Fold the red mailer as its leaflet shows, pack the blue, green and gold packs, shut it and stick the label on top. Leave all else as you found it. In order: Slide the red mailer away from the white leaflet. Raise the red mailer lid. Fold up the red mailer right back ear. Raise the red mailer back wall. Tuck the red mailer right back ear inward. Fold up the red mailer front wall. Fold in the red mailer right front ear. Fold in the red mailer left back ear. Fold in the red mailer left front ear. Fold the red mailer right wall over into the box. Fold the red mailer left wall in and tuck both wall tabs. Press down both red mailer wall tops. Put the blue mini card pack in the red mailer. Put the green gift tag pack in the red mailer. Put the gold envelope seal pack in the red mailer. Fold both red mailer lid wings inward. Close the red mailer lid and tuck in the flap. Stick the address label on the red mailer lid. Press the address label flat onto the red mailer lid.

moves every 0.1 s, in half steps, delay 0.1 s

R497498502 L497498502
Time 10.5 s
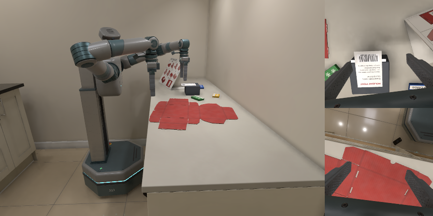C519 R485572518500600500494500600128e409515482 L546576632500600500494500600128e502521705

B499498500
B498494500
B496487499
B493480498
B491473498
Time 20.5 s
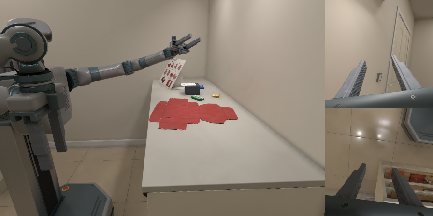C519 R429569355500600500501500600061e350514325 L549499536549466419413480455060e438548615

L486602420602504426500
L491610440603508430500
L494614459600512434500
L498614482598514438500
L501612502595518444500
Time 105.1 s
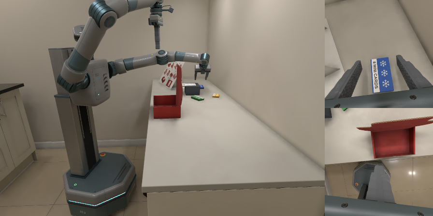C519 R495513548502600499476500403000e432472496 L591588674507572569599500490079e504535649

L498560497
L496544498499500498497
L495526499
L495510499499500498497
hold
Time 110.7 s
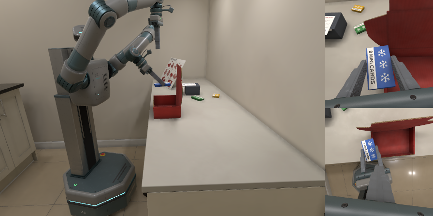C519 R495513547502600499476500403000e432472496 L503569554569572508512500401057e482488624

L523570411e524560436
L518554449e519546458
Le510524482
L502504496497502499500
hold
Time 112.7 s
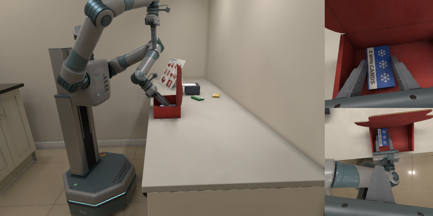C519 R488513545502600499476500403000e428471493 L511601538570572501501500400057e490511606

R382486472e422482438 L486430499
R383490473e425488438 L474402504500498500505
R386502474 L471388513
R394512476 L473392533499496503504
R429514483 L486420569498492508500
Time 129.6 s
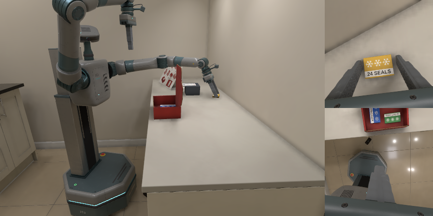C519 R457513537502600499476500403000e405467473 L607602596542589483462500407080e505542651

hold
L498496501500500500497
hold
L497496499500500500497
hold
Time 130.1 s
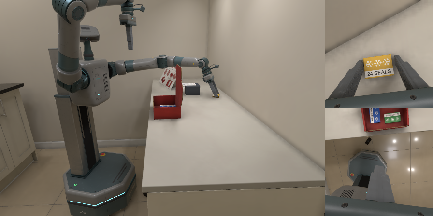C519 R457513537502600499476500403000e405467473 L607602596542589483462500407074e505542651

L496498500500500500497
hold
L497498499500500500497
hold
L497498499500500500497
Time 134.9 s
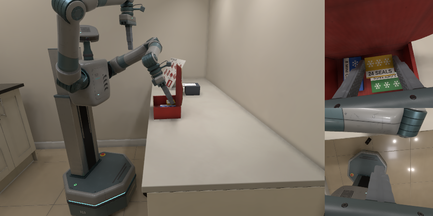C519 R456513537502600499476500403000e405467473 L515589516545589502502501400065e487510599

L511572503
L502546503
hold
L498506504
hold
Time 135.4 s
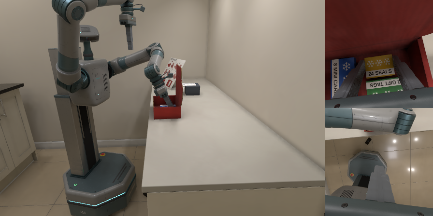C519 R456513537502600500476500403000e405467473 L517602516545589501502500400065e490519598

hold
L499500503500500500512
L499496503
L499484503
L497464502
L489432502
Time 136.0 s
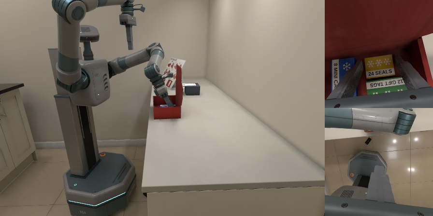C519 R457513537502600500476500403000e405467473 L517601516545589501501500400077e490519598

L480404503
L474384507500504500500
L471382518501512502500
L473396540502530503500
L474412565503546505500e512450603
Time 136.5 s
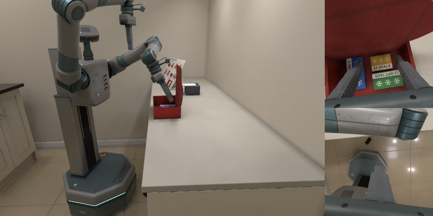C519 R456513537502600500476500403000e405467473 L512580518545589499497501400077e487508601

L476426583504558507500
R503500501500496500510 L476428587506562506497
R525510483498480501508 L478428586507562507500
R550524460498460501503 L477428582507562507500
R572534442498446504500 L484430580507562507500
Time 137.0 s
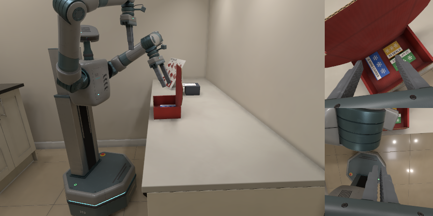C519 R459514536502600499482500402006e406468472 L507563534538591485456503410077e490499626

R580538435498440504506e564558470 L490432579507564507500
R580536435498440504500e560556472 L501434579507564507496
R577536434497440502506e554552477 L513438579505564509494
R578538431497440502500e542540484 L528448577507562507500
R579540430497440502506e536536490 L540464574507562507500
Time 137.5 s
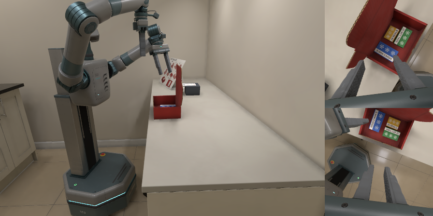C519 R476522521499600498526498403024e418479466 L507549551523594474419503441068e492501650

R581540429497440502500e529526498 L551482572506564506500
R579540430497438502506e536530497 L555500572506564506493
R579542430497438502500e541534498 L561518568506564506500
R579542433497438502506e540530504 L557528563506560506500
R577544434498440501500e541532505 L539526542505542504500
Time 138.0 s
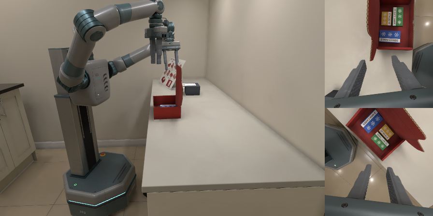C519 R494531506498600496566498425043e426486464 L519548567505596471401500485061e495511662

R576544437498440501506e545538508
R572544442497438502500e552544508 L501500506
R571542447497438502506e555546513
R572542461497438502500 L497498499500500500500
R572544472497440502506
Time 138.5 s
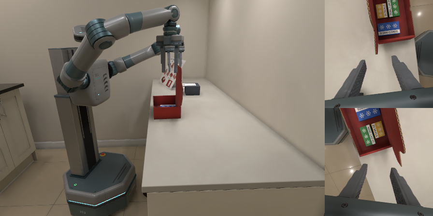C519 R511541493498600494592500462054e435494465 L523550571500596472400499498061e496516664

R570544481497440502500
R565542488497442502500
R542528493498460501500
hold
R503500498499494498500
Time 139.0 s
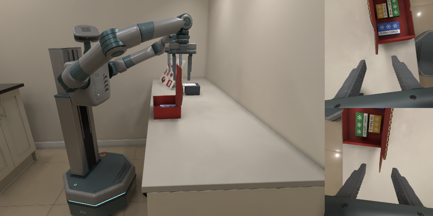C519 R524550489498600492600502500060e445503471 L523551570499596472400499498061e496516664

hold
hold
hold
hold
L498498501
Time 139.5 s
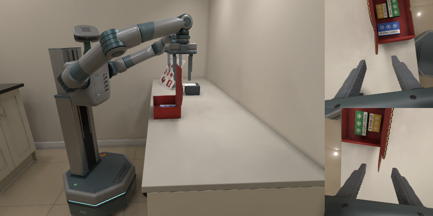C519 R525550489499600491600501502060e446503471 L523550570499596472400499498061e496516664

L498498501
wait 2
R498542497500498500500 L494542487499498498500
R499584491501496497470 L491580473501496497469
R499604487 L490600469
R500586488 L495582473
R497550495 L496548486
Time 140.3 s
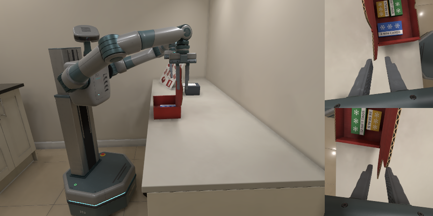C519 R525563488500600491600500503030e445508466 L522563566501596473400500497030e498521663

R496520500500500500500 L497520495
hold
R497496502500500500470 L498498501500500500470
R498498501
hold
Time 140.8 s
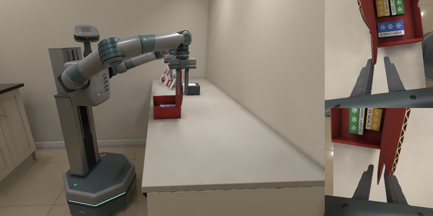C519 R525567487500600491600500503010e445511463 L522567565501596473400500497009e499524663

hold
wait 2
R491498501501516497500e498494501 L488498500499486498500
R485498502501530497500 L480498498498470497500
R479498504501542495500 L472498496500458496500
R476498503502546496500 L471498494498454497500e490474504
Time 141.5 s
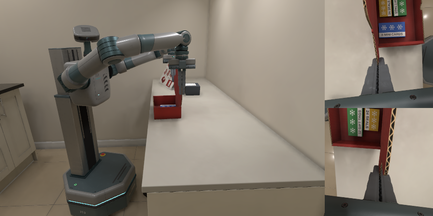C519 R524567487500600492600499493002e444510463 L521567565505596473401501486002e499523664

R477498505502546496500 L471500492498454497500
R480498505502546496500 L473500491498456497500
R481500507502546496500 L475500490498456497500
R482500509502546496500 L476500487498456497500
R480500510502546496500 L474500485498456497500
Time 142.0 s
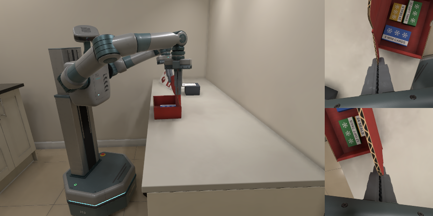C519 R519568488501600492592496460002e441508460 L515568563517596476412504453002e496517664

R481500511502546496500 L474500485497456495500
R480500513504546495500 L474502485497456495500
R480502513505546492500e485490491 L476502484496456493500
R480504513505544490500 L475506482494458490500
R478506514508542486500 L476508480493460485500
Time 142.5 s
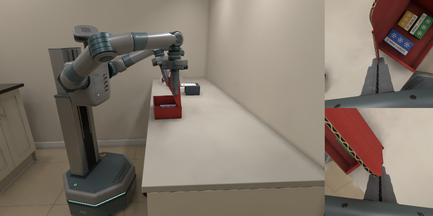C519 R516568490502600494575495434002e437507458 L511568561527594481430506428002e495511658

R478506514508542483500 L476510480494460483500e491468451
R478508514508542483500 L475512478491460482500
R479506515508540483500 L476512480491460482500
R479506515509540485500 L476512480492460484500
R482506516511542487500 L480510479492460486500
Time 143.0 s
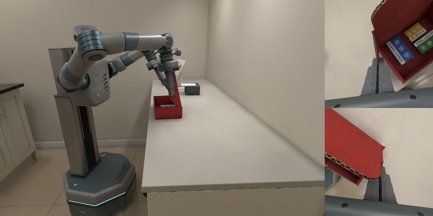C519 R511570493514599497547491412002e429505452 L506571556546588489460509409002e493504647

R484504517513544490500 L485508479489460490500
R490502518512544493500 L488506477488458491500
R491500520512542493500e492492498 L491506477489458493500
R493502519512542493500e492492498 L491506477488458491500
R492504517513540490500e487492494 L490508480487462489500
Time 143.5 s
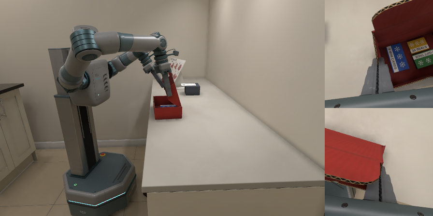C519 R509571496521598500515497401002e425504448 L503572551554584499492504400002e491500633

R487510513509528480500 L486516485490472480500
R483518506506516468500 L483526492495484468500
R478524502503506458500 L480532498501496460500
R477528500500500458500 L479536501503502456500e475498417
R480528498497494460500 L484536505507506458500e474502415
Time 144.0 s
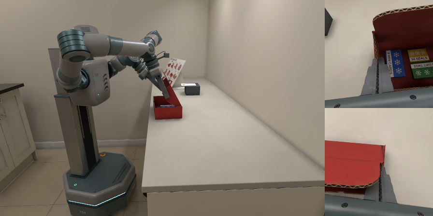C519 R506575497541591502499502400002e416505442 L500577549571571504507498400002e488498619

R485526498493490462500 L488534507509510462500
R488518500492490472500 L491526508508510471500
R492512502494492483524 L494518509507508481500
hold
hold
